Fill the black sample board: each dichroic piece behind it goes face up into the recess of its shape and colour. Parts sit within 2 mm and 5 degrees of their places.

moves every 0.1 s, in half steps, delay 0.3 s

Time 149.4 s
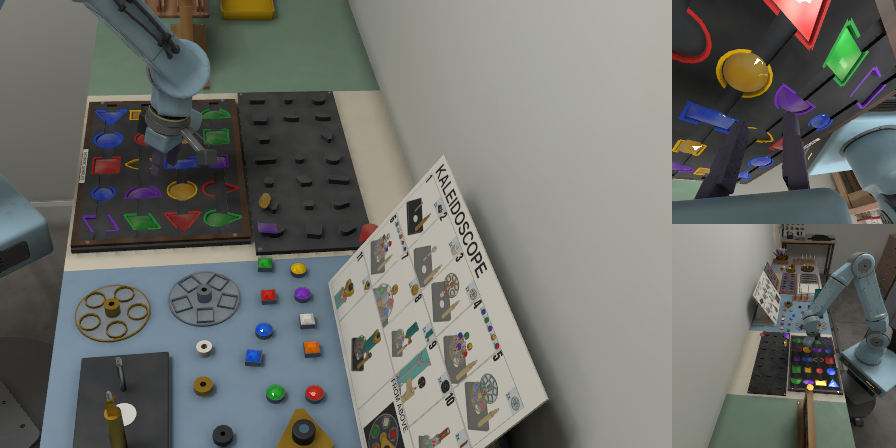C542 R447704496481598496450487414034e410593471

R609510450498570473500
R598512456499566475500
R575512467502552482500
R545510479503532488500
R521506490502516492500
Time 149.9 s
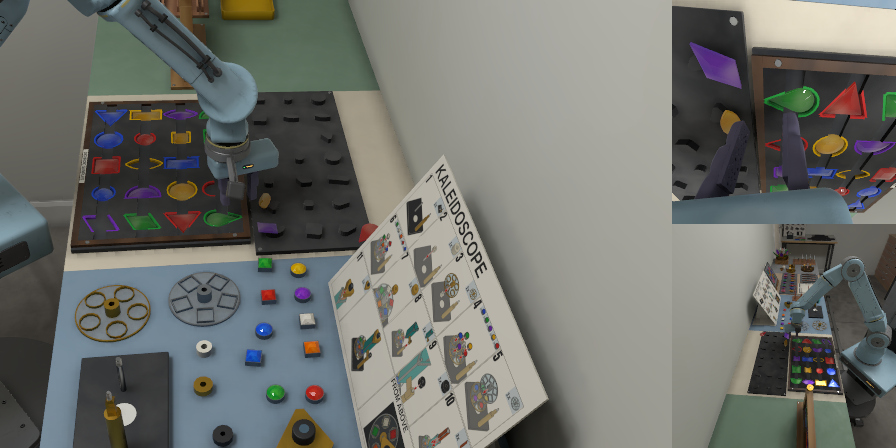C542 R477706482502600496406501465034e418598471

hold
R502502500
hold
hold
R500512500
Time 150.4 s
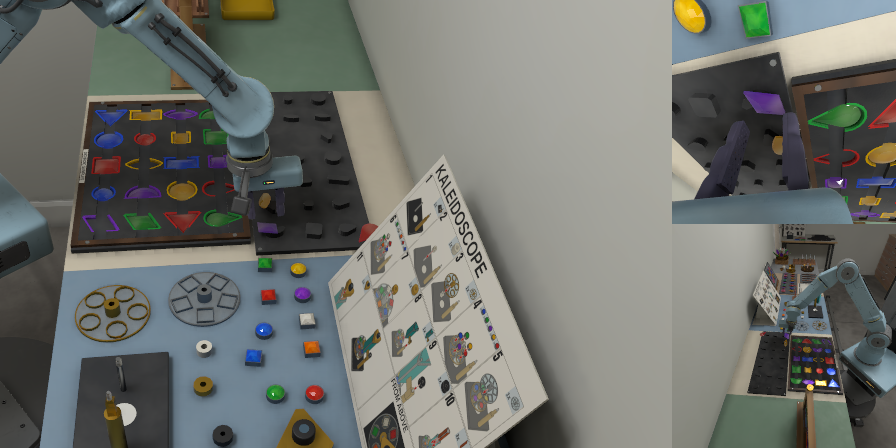C542 R486707478509600497401509486034e422601471

R502522500
R502526500
R502520500
R502514500
R502510500
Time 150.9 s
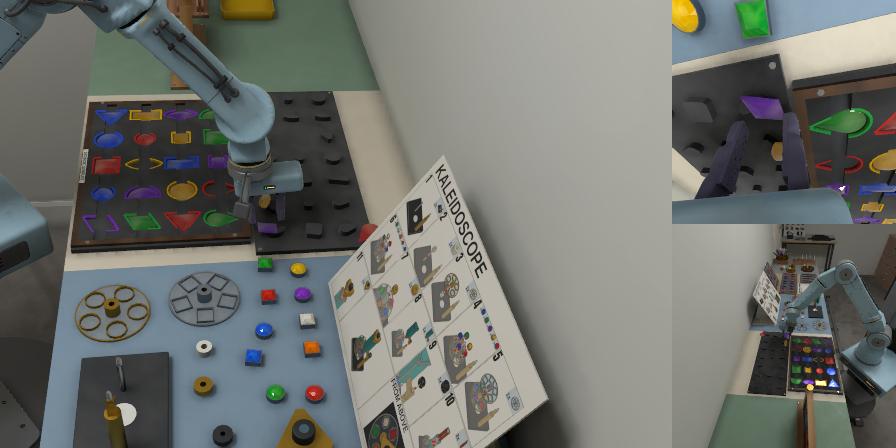C542 R486711478509600497401509486034e424602471

hold
R500502502
R500500502500500500492
hold
hold
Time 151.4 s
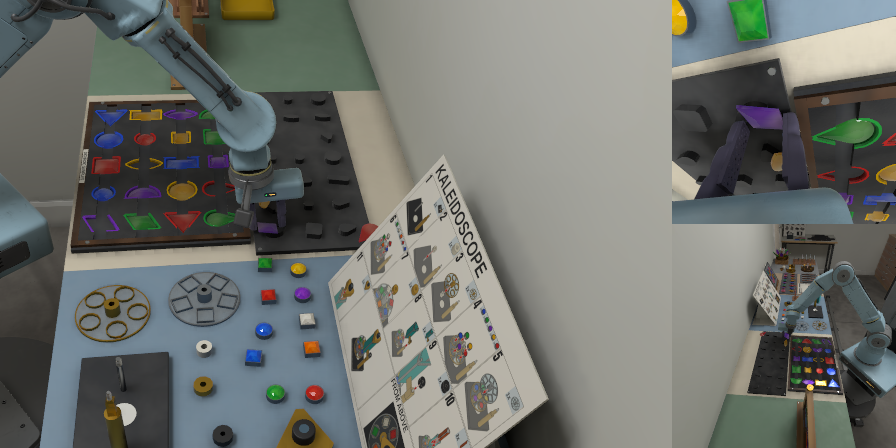C542 R486714478509600497401509486034e426604471

R500500500500500500495
hold
hold
hold
hold
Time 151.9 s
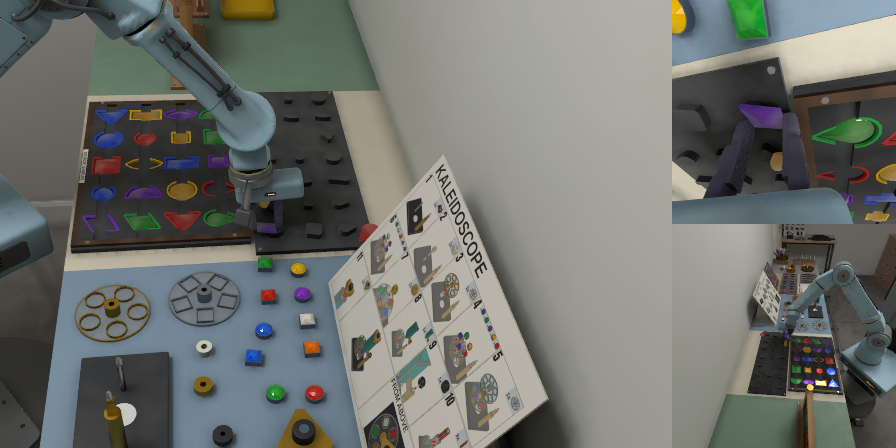C542 R486714478509600497401509486029e426604471

R500494500
R500488500
R500482500
R502482500504504501500
R508486502518512504500
R512492501529520506500
R516498501537526508500
R518498504541528511500
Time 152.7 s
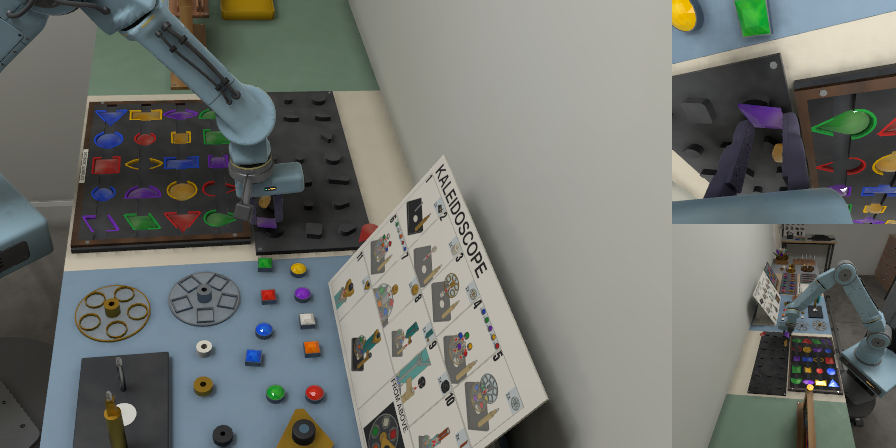C542 R486710478509600498401509487029e424603470

R514498501531520509500
R508498502517512506500
hold
R500500500502502500500
hold
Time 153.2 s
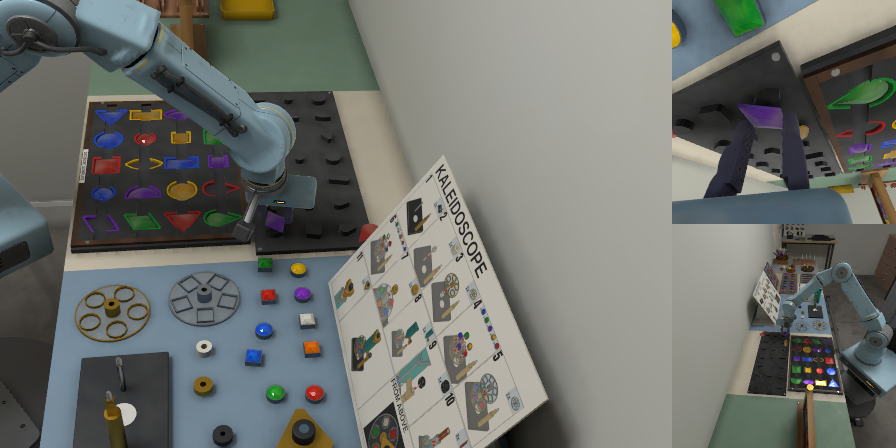C542 R490709479504596526401502510029e426609455

hold
R500508500
R500514502498500498500
R500516502
R500512500
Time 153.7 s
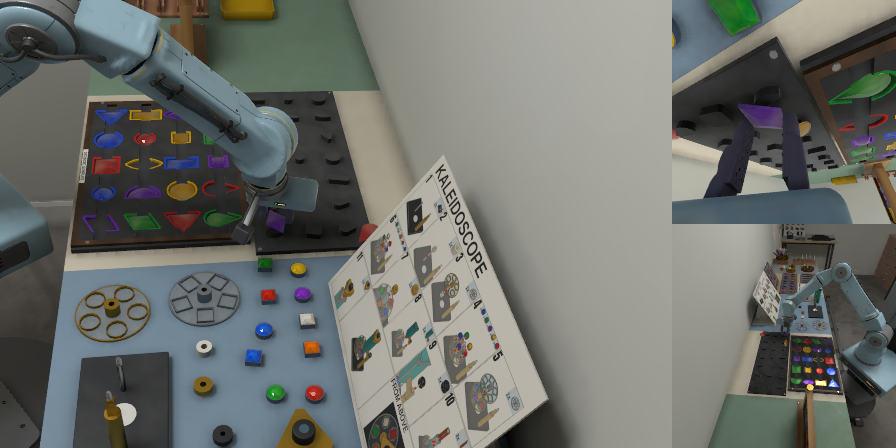C542 R491709479504596529401500513029e426610454

R500510498
R500506500
hold
hold
hold
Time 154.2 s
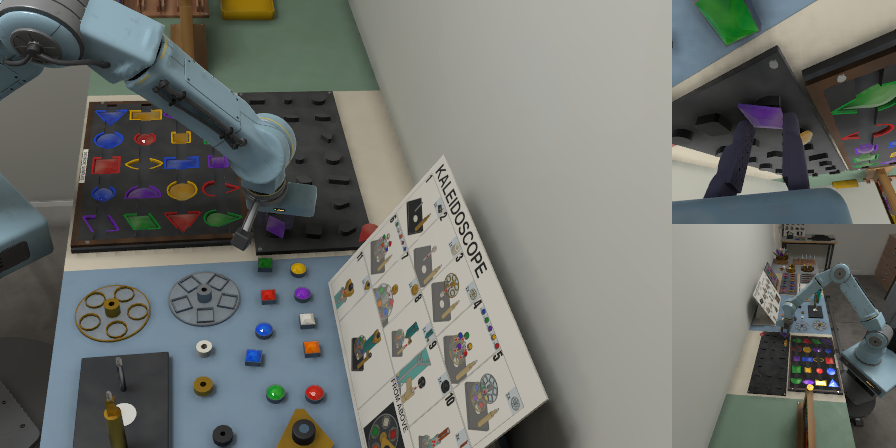C542 R490712479505596529401501513029e427611454

R500500500500500500510
R500500500500500500505
hold
hold
R498496500
R498490500
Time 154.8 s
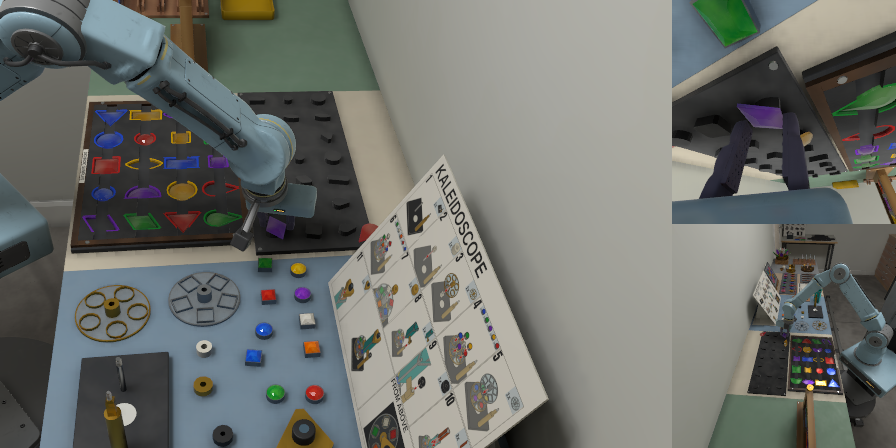C542 R490713479505596529401502513034e427611454

R498482500
R500476500500502502500
R502476500498514508500
R504482501499534516500
R508490502497556524500
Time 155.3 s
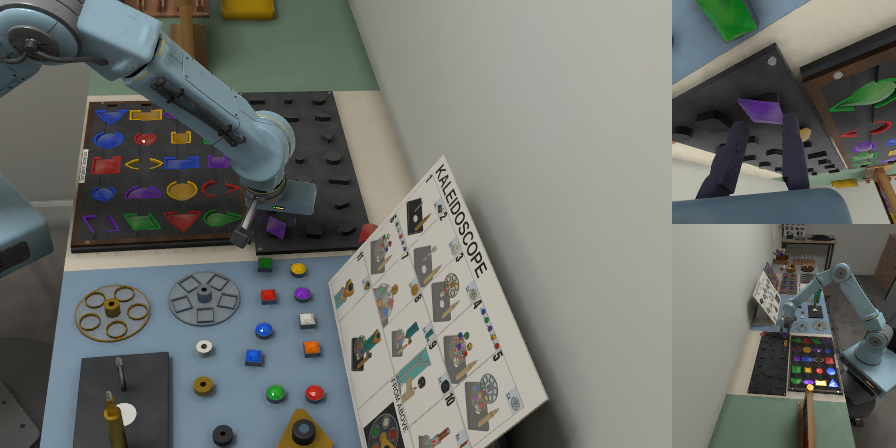C542 R490711479505596529401502513034e426610454

R507498504495574532500
R509500504492584535500
R510500502490588537500e523512544
R509500504488588536500e524514542
R509502504485588533500
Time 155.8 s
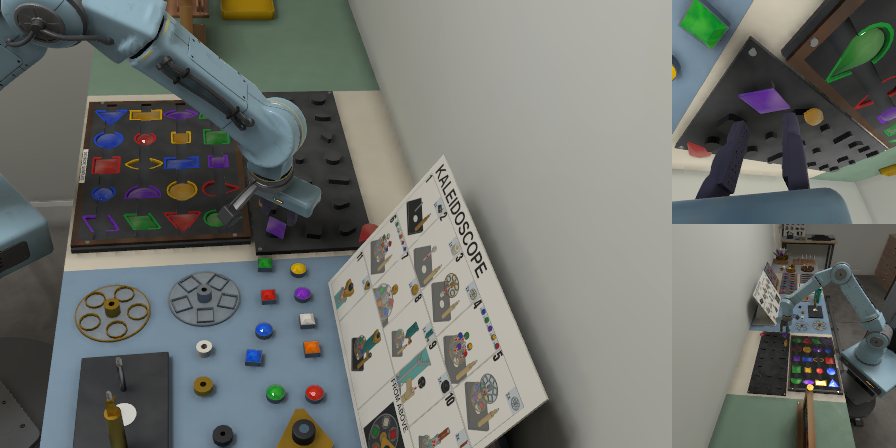C542 R491707480499597526415486550034e427608462

R509500504481586533500
R510500502481588533500
R510502502479586530500
R507500504478580528500
R505500503481566522500
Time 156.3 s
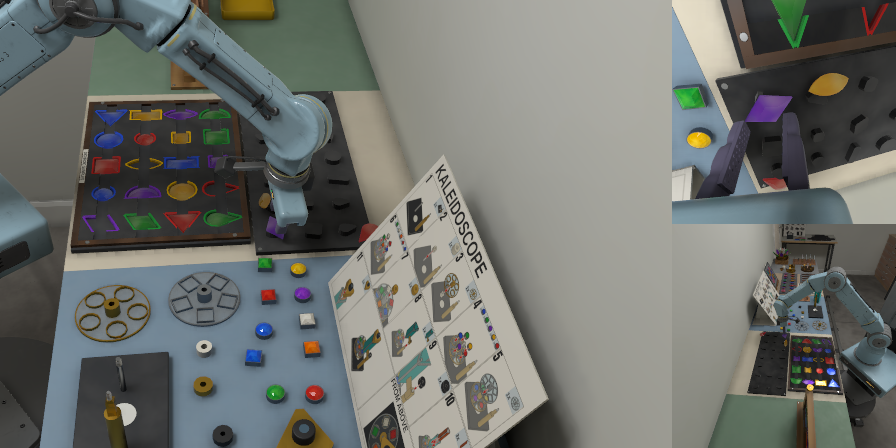C542 R494706480486597520487478597034e434612474

R504500501487542514500
R502502498494520507500
hold
R500500500
hold
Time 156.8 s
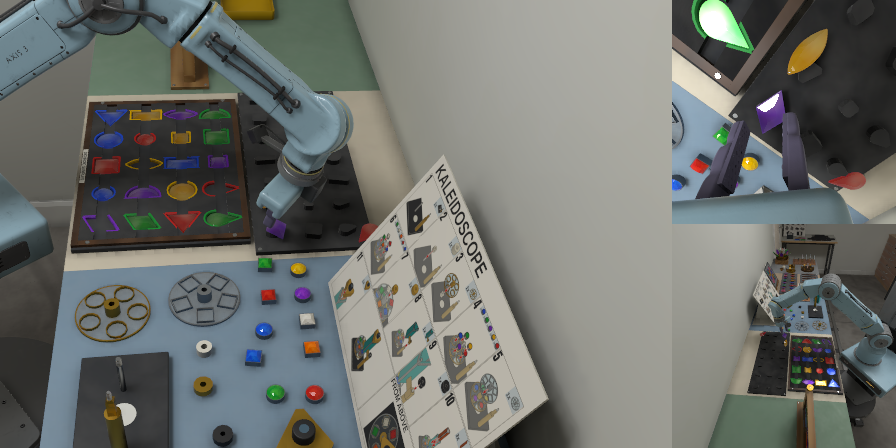C542 R496706481476596516552498586034e439617484

hold
R502510500
R502522502
R502526502
R500522500
R500516500
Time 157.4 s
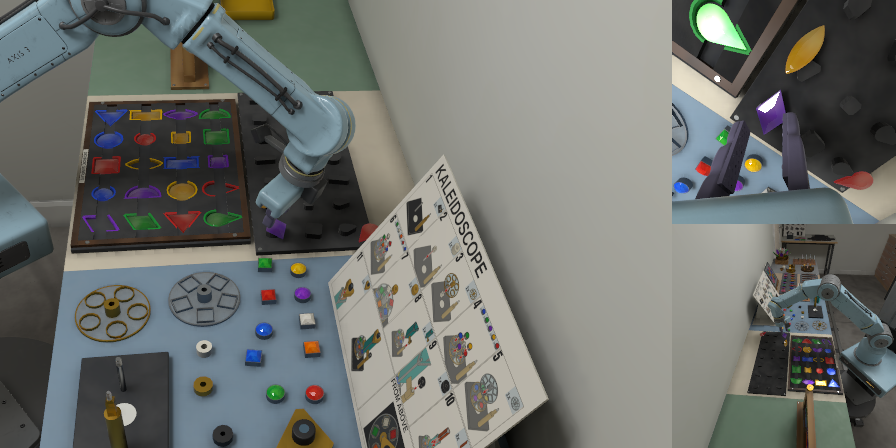C542 R496707481476596516554499584034e439617484

R500510500
hold
hold
R500500500498502500493
hold
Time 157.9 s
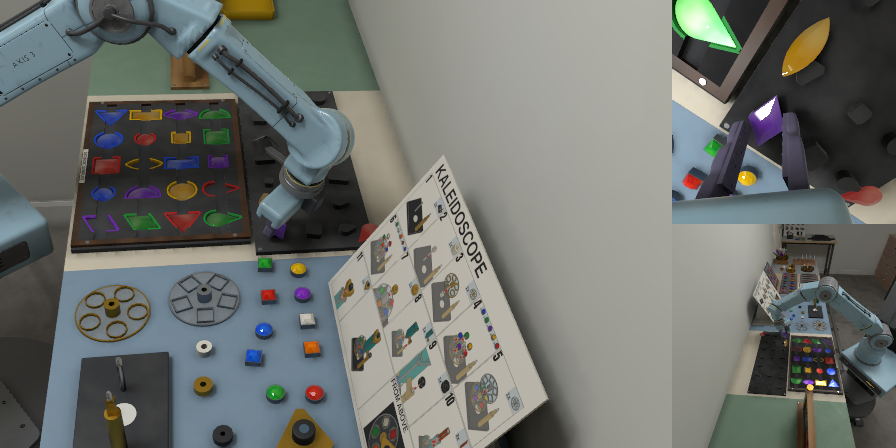C542 R496712481476596516554499584034e441620484

R500500500500500500500
R500500498500500500495
hold
hold
hold
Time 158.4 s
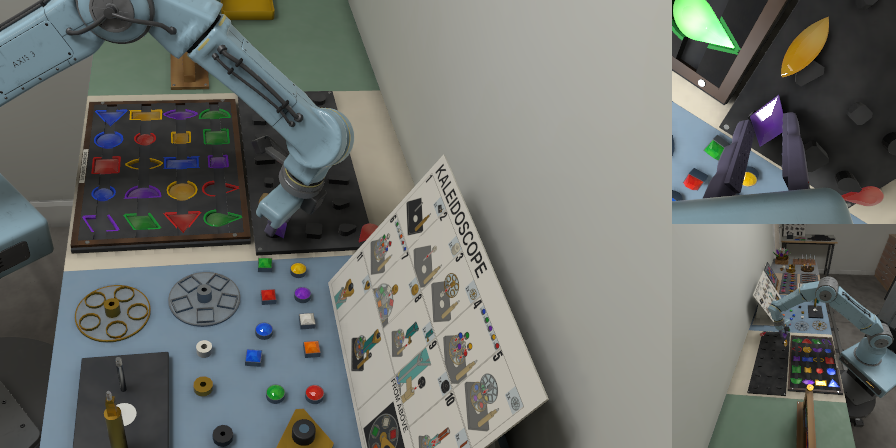C542 R496713481476596516555500584029e441620485

hold
R500494500
R500490500
R496484501500498500500
R487482501500496500500
R463486500500488498500
R435494498500480498500
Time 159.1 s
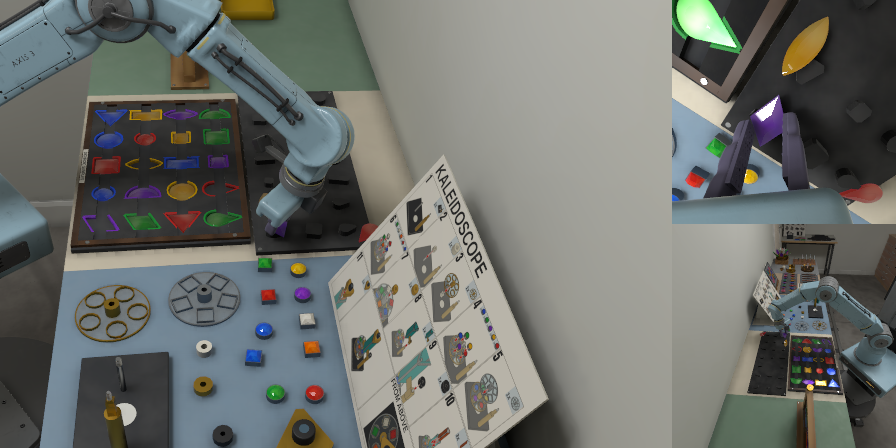C542 R496711481476596516555500584029e441619485

R408496499500474500500
R390498499498470500500
R382500497498468500500
R380500497500468500500
R382500499500468500500
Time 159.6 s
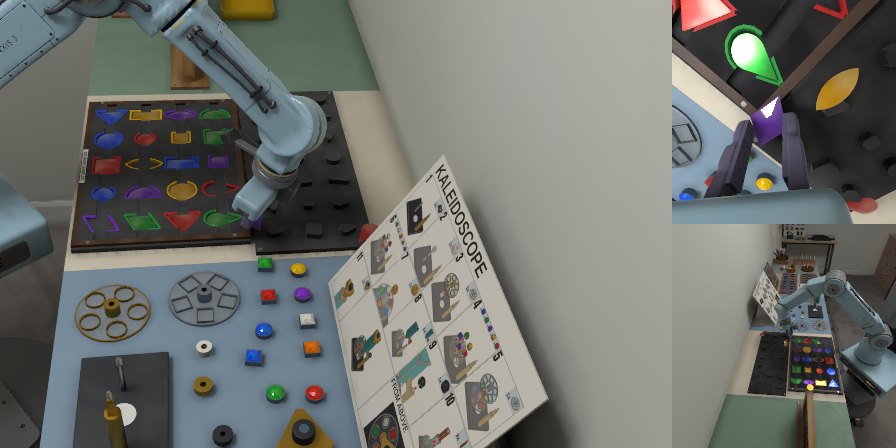C542 R483709481475596513542499591029e433609485

R380500498498468500500
R380502498500468502500
R384506497499468504500
R394510498499470504500
R408510501500474502500
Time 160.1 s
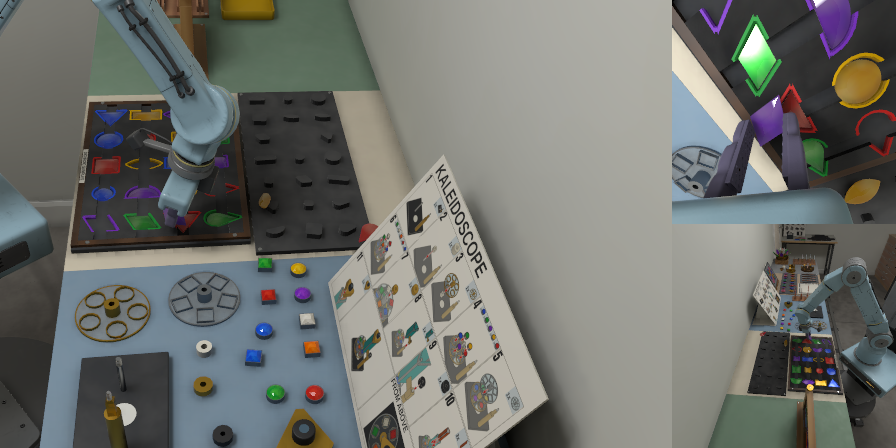C542 R450709481474596504514500599029e415595486

R436508501500482502500
R467506499500490502500
R490504498
R498500500500498500500
R500500500
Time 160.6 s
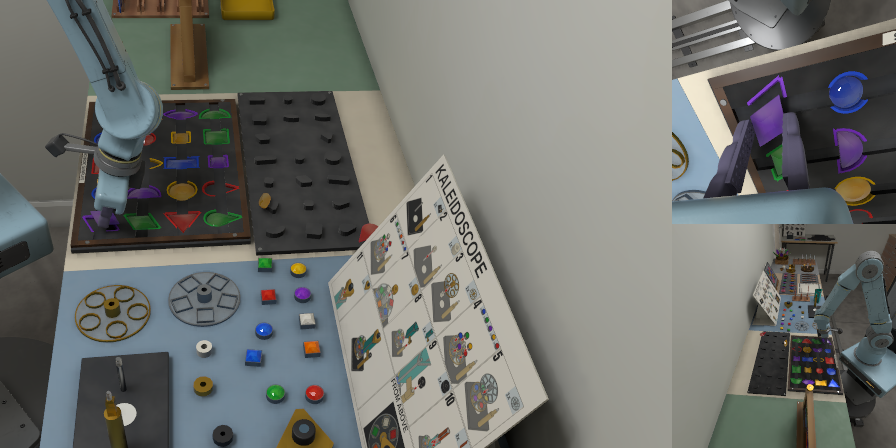C542 R424711481472596497488500599029e405589487

hold
hold
R502504500
R502510502
R502510502
R500508500
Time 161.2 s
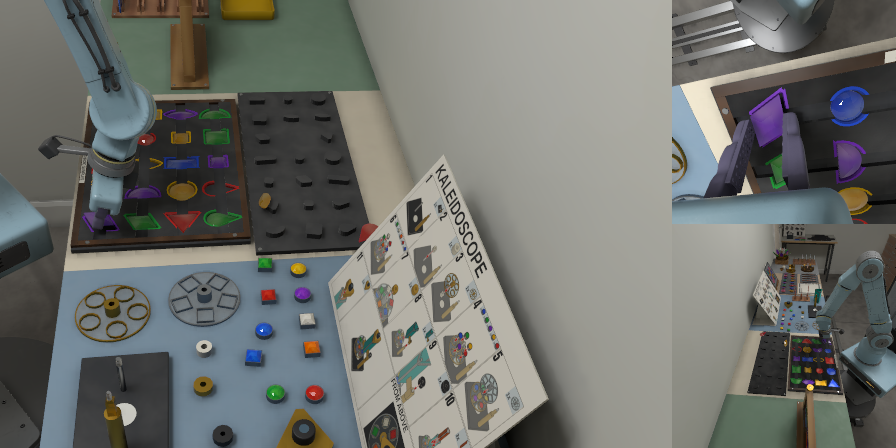C542 R422712481471596496486500599029e404588487

R504508499
R506506501
R504506501
R500506502
hold
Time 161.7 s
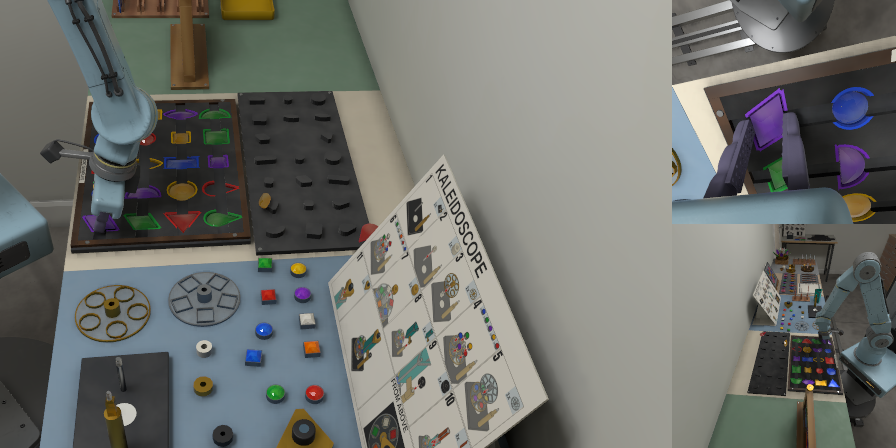C542 R423714481471596496486500599029e407590487

hold
hold
R500500500500500500510
R500500500500500500504
hold
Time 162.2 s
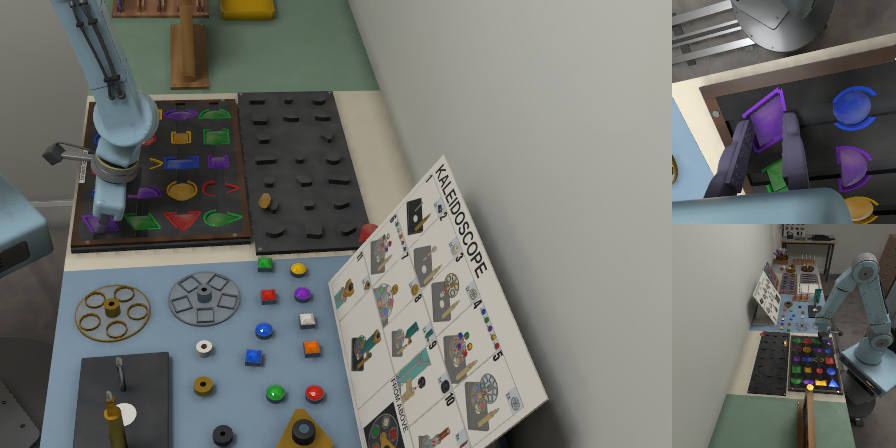C542 R423715481471596496486500599029e408591487

hold
R500496500
R500486502
R500472502
R502460500500502498500
R516458501499512494493
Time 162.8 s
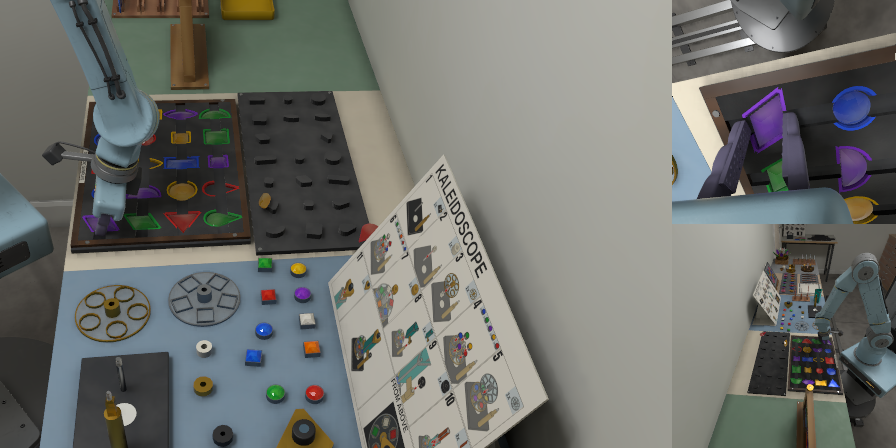C542 R423715481471596496486500599033e408590487

R538464506497528487500
R563478514494544478500
R588490519494556470500
R604498522499564467500
R608502523503566466500
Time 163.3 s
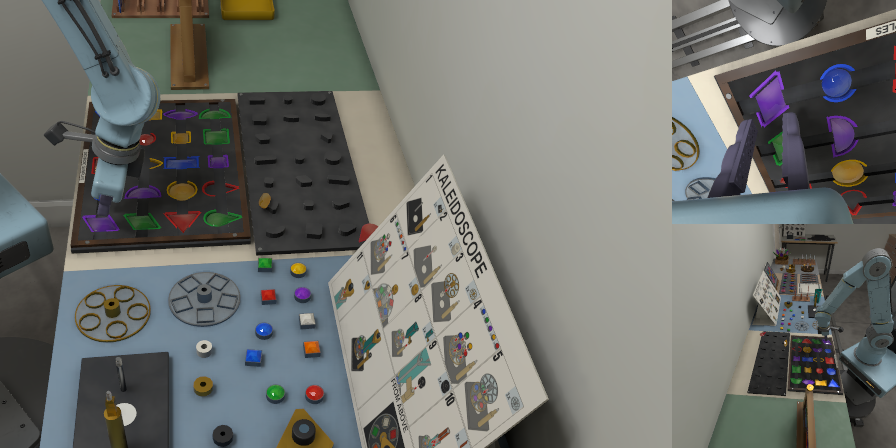C542 R427705482476597498497502600026e398586487

R609502524507568467500
R611500524511570468500
R611502524515568468500
R609504524519566469500
R606508523523564470500
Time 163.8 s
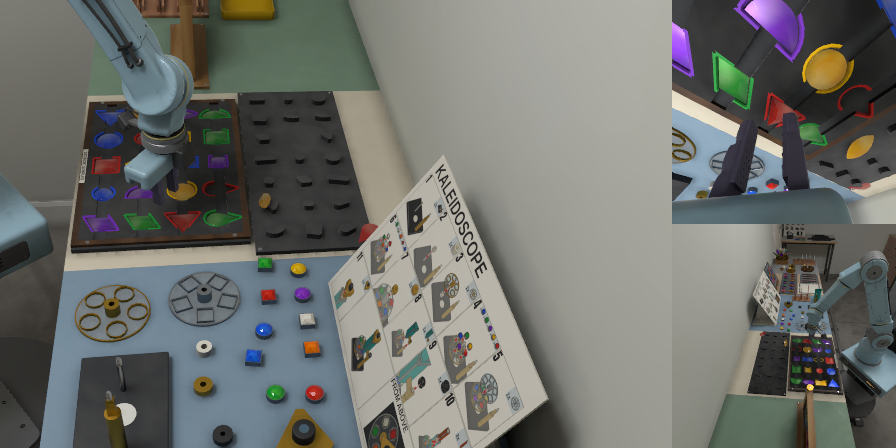C542 R454704487506600503553494585026e403588491

R594510520526560473500
R571508513523548478500
R543506507516530485500
R520504504508514491500
hold
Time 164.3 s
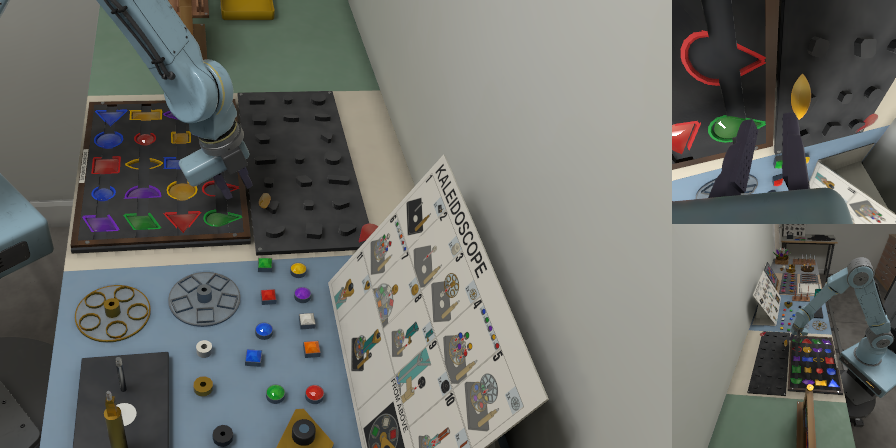C542 R483706494536593508586463535026e414594492

hold
hold
hold
R504510501
R510520502
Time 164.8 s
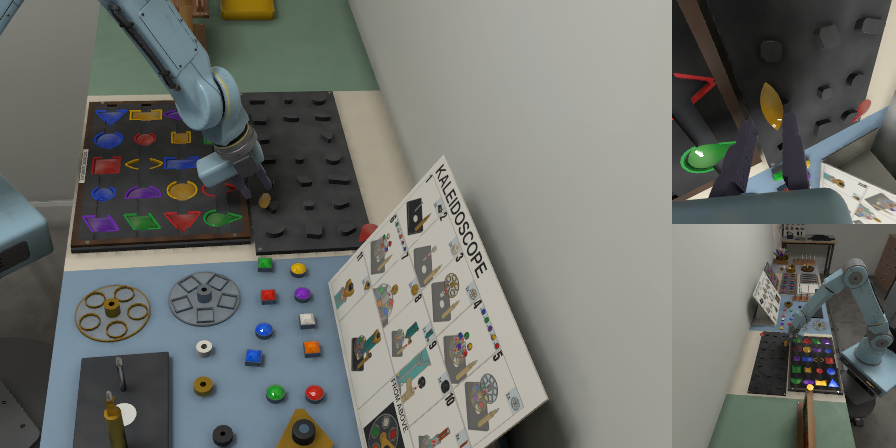C542 R489706495544589509587455520026e417596488

R512524503
R508518502
R506514501
R506510501
hold
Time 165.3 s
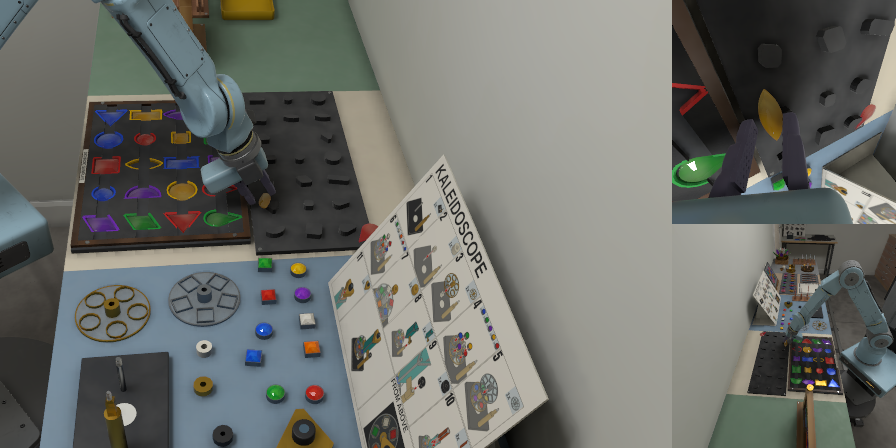C542 R491710495544589509587455520026e420598487

R502502500500500500494
hold
hold
R500502500500500500495
hold
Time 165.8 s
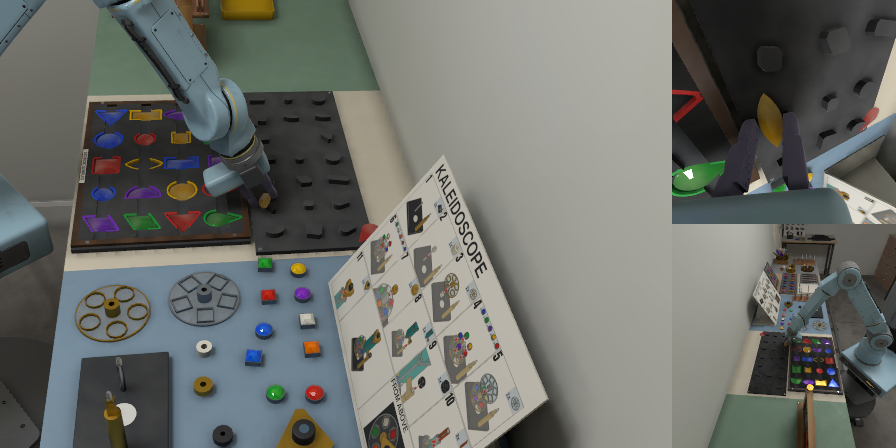C542 R491712495543590509587456520022e422600487

hold
hold
R502502500
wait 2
R502496500
R502488500
R500480502500498500500
R493476503498496502500
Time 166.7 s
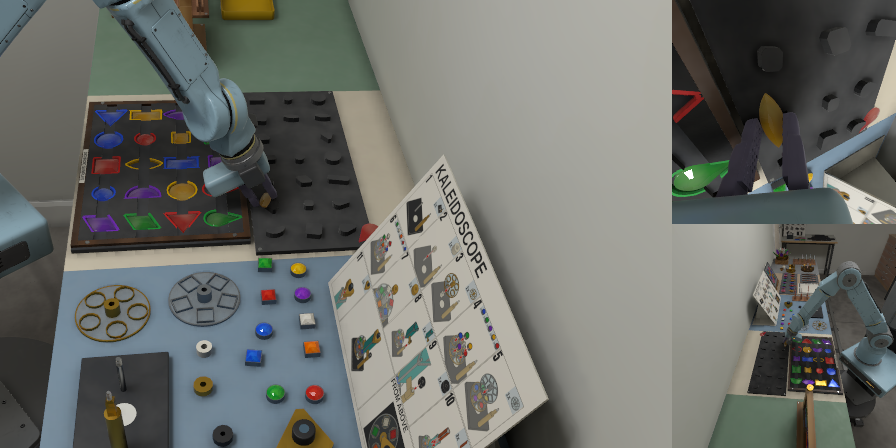C542 R491712495543590509587456520021e422600487

R478482507490484506500
R457492517483468515500
R434498529477452522500e474486545
R415502535476440527500e468484542
R406502535477436530500
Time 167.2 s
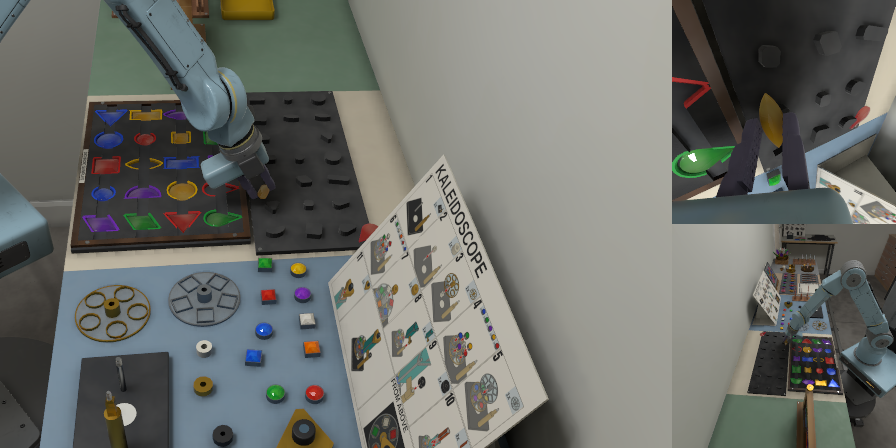C542 R489707496541591509587458526021e418597491

R403502540479432530500
R401502540485432532500
R399504540488430534500
R401508540492430535500
R403512540499432534500
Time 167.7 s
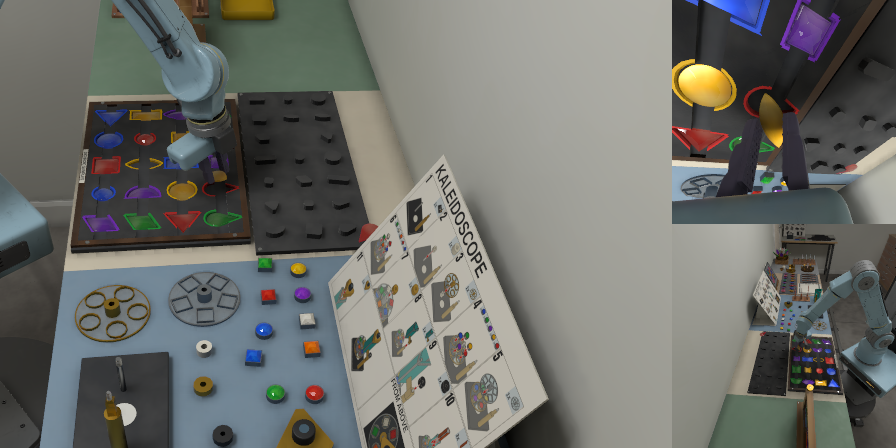C542 R467707505514599504565487575021e410593502

R410514538503436533500
R419514532505440532500
R446512521505458524500
R473510511503478513500
R491506504503492507500
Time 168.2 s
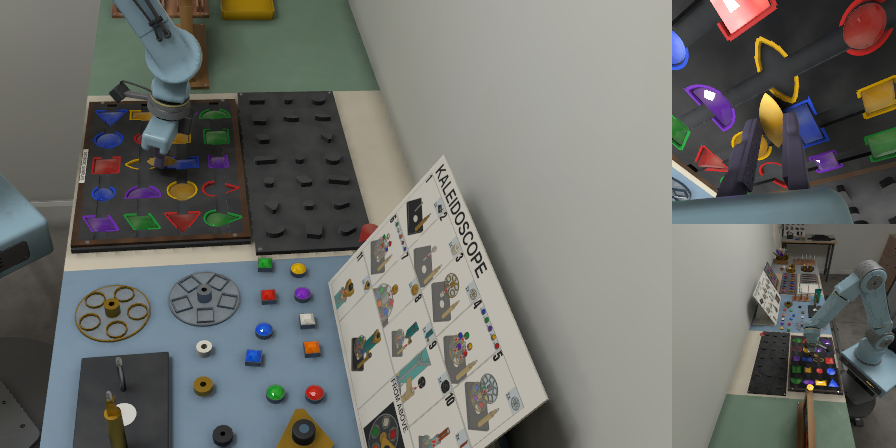C542 R441710516482598498508503600021e407592505

R498502502
R500500500500500500500
hold
hold
R500504500
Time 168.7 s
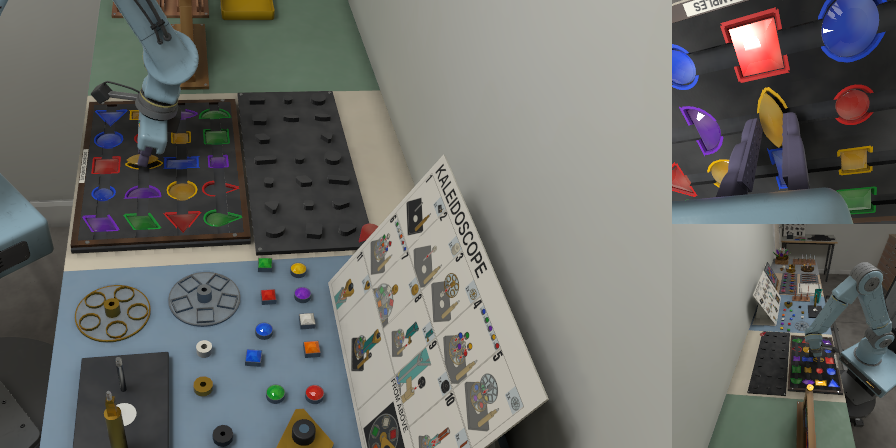C542 R434712519471596496487500599021e409593506

R500508500
R502510500
R502508500
R504506501
R504506501
